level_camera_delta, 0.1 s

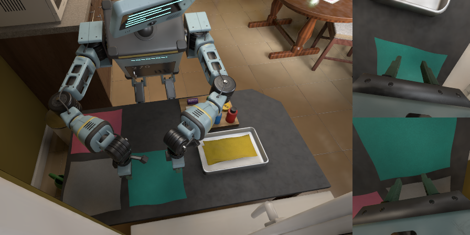R -216 854 326, 0 100 -1, 14 -1 -99, 52. L -8 852 354, 1 100 -1, 14 -2 -99, 52. Base. Camera 925, -1 81 58, 100 1 0

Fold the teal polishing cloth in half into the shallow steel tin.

R503523498501499500500 L502523500500500500500
